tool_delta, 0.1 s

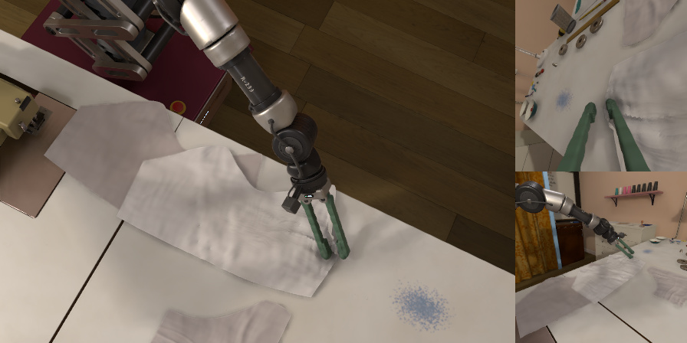R 210 1307 311, 35 68 -65, -85 53 9, 20. Camera 2105, 4 94 34, 100 -4 0

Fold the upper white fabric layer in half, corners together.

R500499500
